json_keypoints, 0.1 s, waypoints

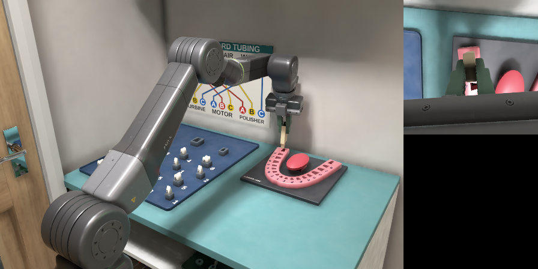R 824 -43 109, 21 3 -98, 16 -99 0, 13. Base. Camera -256 -512 595, 73 55 -40, 59 -81 -4
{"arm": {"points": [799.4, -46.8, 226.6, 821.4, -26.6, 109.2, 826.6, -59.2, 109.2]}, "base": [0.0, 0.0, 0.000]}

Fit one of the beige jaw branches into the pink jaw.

{"arm": {"points": [800.7, -46.8, 220.2, 823.1, -33.0, 102.7, 826.1, -52.8, 102.7]}, "base": [0.1, 0.5, -0.001]}
